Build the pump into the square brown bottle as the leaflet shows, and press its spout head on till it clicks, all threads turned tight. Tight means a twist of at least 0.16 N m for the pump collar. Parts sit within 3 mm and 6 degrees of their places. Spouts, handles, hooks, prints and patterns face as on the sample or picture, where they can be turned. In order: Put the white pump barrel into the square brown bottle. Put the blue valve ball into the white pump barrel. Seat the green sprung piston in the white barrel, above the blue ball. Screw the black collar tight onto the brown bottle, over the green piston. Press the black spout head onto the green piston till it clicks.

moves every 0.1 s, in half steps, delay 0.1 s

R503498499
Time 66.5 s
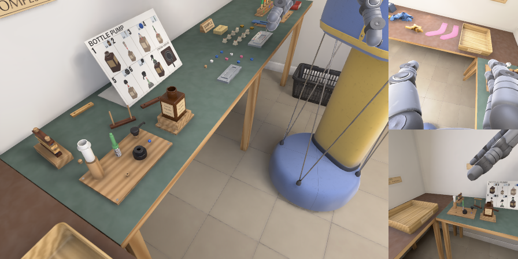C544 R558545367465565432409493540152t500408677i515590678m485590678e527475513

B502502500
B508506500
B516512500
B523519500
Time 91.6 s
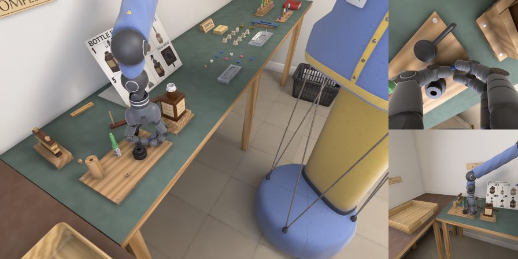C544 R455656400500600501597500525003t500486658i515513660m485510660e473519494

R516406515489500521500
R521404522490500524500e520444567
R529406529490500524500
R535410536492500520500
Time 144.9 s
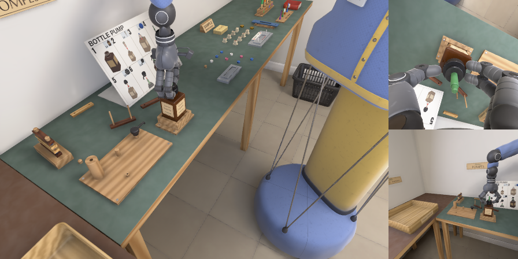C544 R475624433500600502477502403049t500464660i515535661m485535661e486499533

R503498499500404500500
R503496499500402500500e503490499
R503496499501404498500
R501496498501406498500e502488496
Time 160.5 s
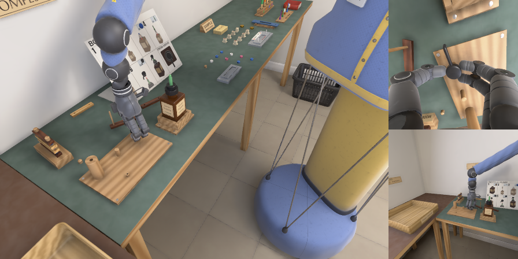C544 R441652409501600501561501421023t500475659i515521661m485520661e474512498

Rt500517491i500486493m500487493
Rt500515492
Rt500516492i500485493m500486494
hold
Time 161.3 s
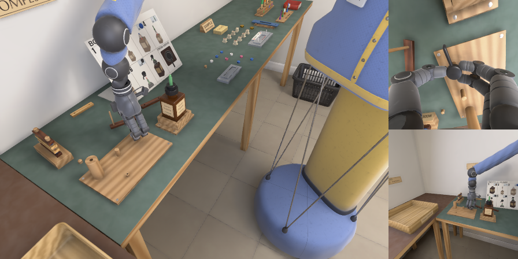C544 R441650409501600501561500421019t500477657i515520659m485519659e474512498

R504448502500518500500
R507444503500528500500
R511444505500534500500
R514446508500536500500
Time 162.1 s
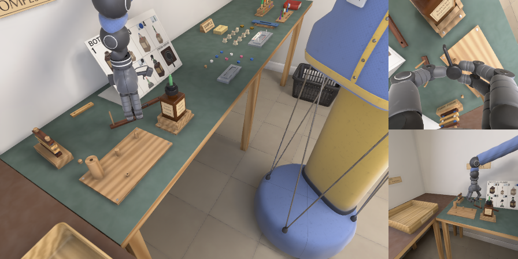C544 R445629412500600501522501402019t500477657i515520659m485519659e477503507

R528456516501536498500
R529456518501536498500
R530456517500536500500
R533458520502536501500e513472521
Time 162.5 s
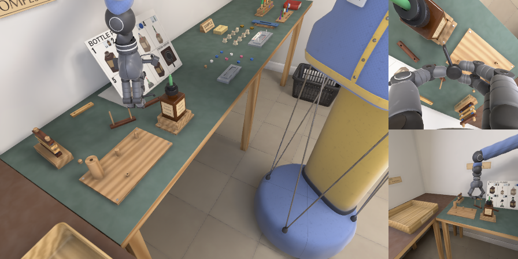C544 R451620416500600500494500400019t500477657i515520659m485519659e480499514

R535460521501536498500e518456520
R536460519501536498500e516466519
R537464521501536498500e514484529
R536466523500534500500
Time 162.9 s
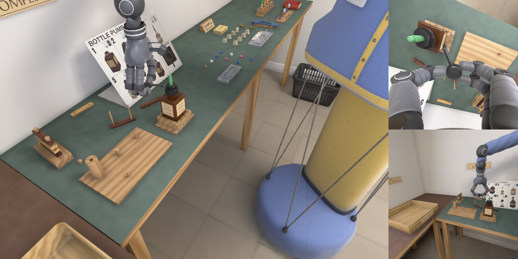C544 R458612420500600501468501405019t500477657i515520659m485519659e483492519

R536466523500534500500
R538468524501536498500e517478526
R540470525501536498500e521464522
R542470524503536499500e520470525
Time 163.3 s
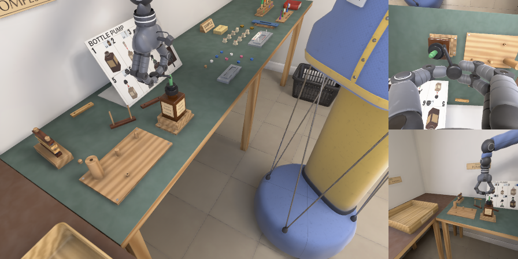C544 R465605426500600501444501417019t500477657i515520659m485519659e487489526

R543476526503536499500e516492535
R539482527500534500500e514504534
R534488523500528500500e511506531
R524496514501520498500e506506517
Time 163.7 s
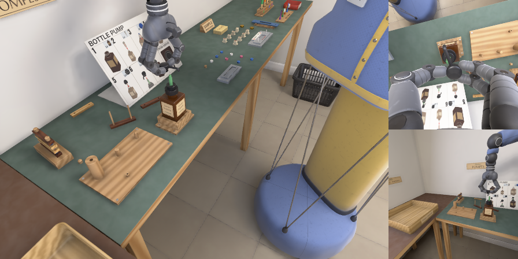C544 R472601431500600501426501433019t500477657i515520659m485519659e491484533

R515504506501512498500
R506504500501506498500
hold
hold
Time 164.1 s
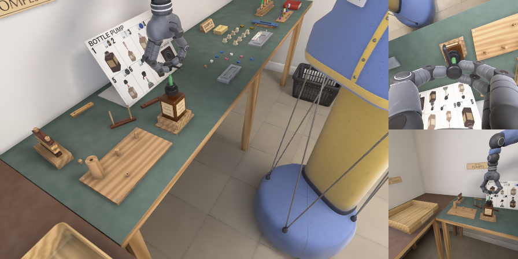C544 R475602433501600501419501441019t500477657i515520659m485519659e492485535

hold
R505500498499504502500
R506506496499506502500
R506512496500506500500
R505514498500506500500
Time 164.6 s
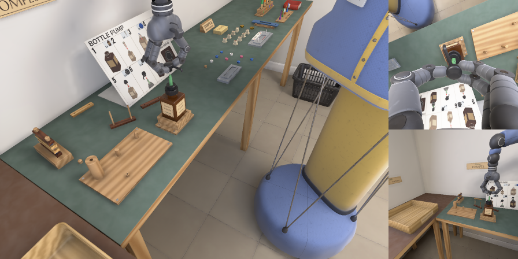C544 R476603433500600501418501443019t500477657i515520659m485519659e492486535

R503514497
R503512499
R503508499
R504506500
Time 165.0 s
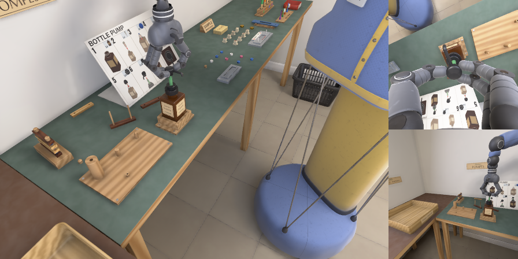C544 R476606433500600501416501445019t500477657i515520659m485519659e491488535

R504504500
Rt500515493i500485493m500486493
R503502499
hold
Rt500518491i500483492m500484492
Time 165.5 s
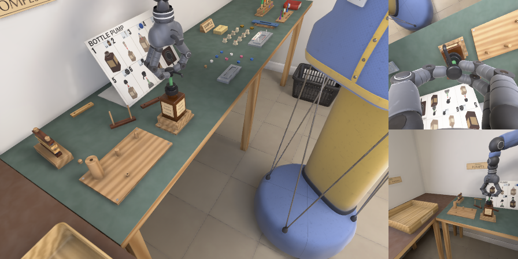C544 R476607433500600501416501445019t500477657i515520659m485519659e490488535

R503508499t500520490i500481491m500482491
R503512499i500481490
R504516500t500520490m500482491
R504522502
R504524502t500521489i500481491
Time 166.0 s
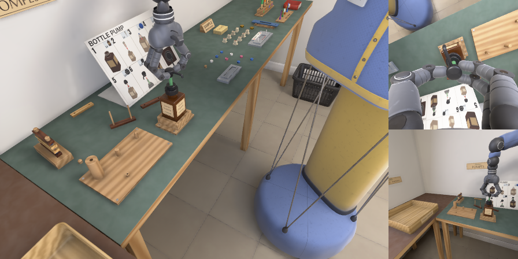C544 R476608433500600501416500445019t500478657i515519659m485518658e490489534

R504526502
hold
hold
R503512499e499502502
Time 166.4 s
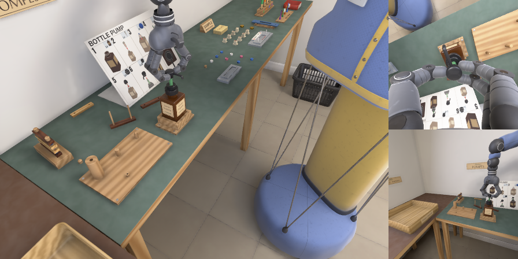C544 R476609433500600501416500445018t500478656i515519658m485518658e490490535

R503504499
R504494500
R504486500
R504482500
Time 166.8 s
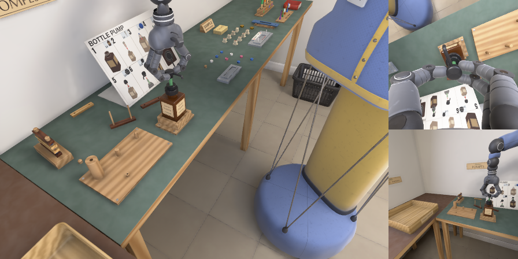C544 R476609433500600501416501445019t500478657i515519659m485518659e490489534

R505480498
R505492498
R503504499
R503512499
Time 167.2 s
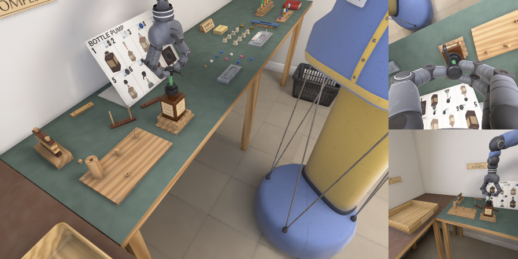C544 R476606433500600501416501445019t500478657i515520659m485519659e491488535

R503514499
hold
hold
hold
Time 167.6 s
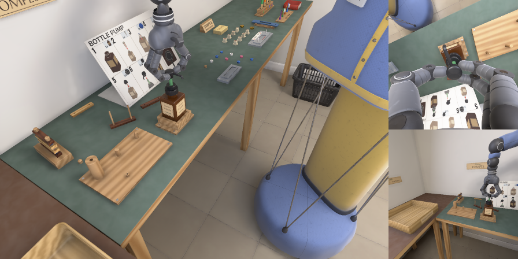C544 R476609433500600501416501445019t500478657i515519659m485519659e490489534

Rt500511495i500490496m500490496
Rt500499500i500499500m500499500
Rt500499500i500501500m500501500
Rt500498500i500502500m500502500
Rt500497500i500503500m500503500
Rt500492501i500509500m500509500
Rt500490502i500510500m500511500
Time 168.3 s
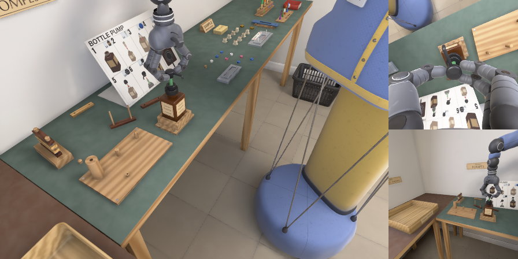C544 R476609433500600501416501445026t500474657i515523660m485522659e490489534

Rt500495501i500507500m500509501
Rt500499500m500503500
Rm500500501
Rt500501500
R503498499
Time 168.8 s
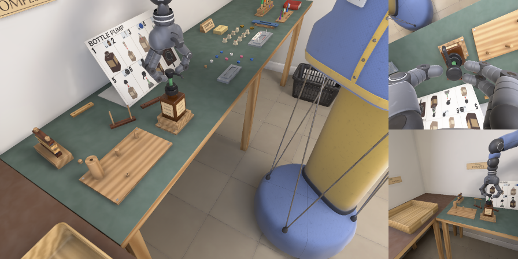C544 R476609433500600501416501445040t500468658i515531660m485531660e490489534

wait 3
R503484499
R503468499
R505448498498500504500e514476512
R509434499497500507500e522468520
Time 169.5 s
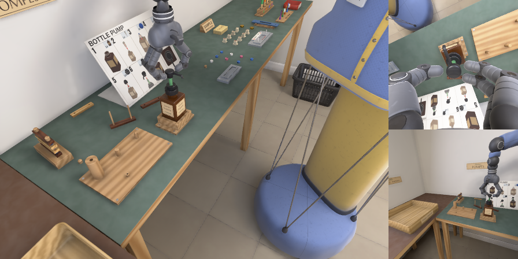C544 R476606433500600501416501445040t500468658i515531660m485530660e491488535

R526422506493500517500e534466538
R547422513492500525500
R568434519491500529500
R575454522491500527500e538484554
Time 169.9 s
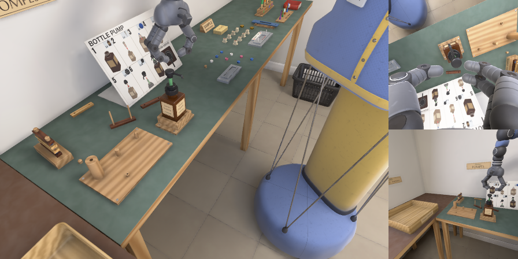C544 R480591435488599496417488446040t500468658i515531660m485530660e498480543

R560474518492500520500e536478539
R541486510495500511500e530470523
R521494502498500504500e517482511
hold
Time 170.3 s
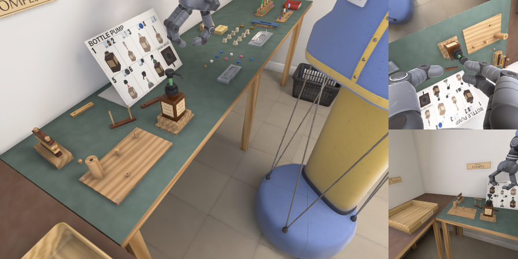C544 R492584439472596491420472447040t500468658i515531660m485530660e505474549

hold
hold
R504496502
R504496500
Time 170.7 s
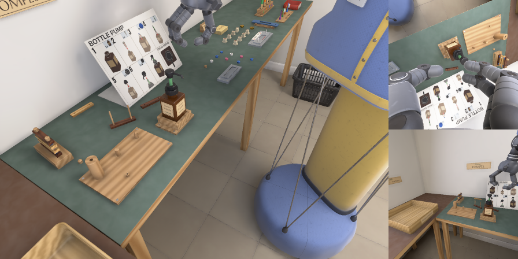C544 R492584439472596490420472447040t500468658i515531660m485530660e506473549

hold
R504498500
hold
hold
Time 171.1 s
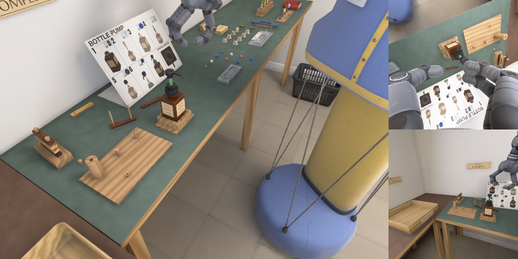C544 R493584439472596490420472447040t500468658i515531660m485530660e506473550

hold
hold
hold
hold
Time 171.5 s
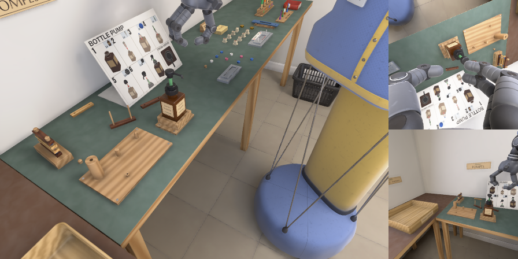C544 R493584439472596490420472447040t500468658i515531660m485530660e506473550

hold
hold
hold
hold
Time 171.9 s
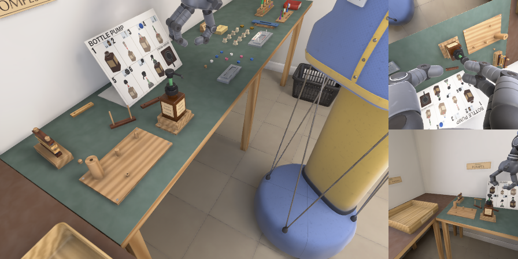C544 R493584439472596490420472447040t500468658i515531660m485530660e506473550

done
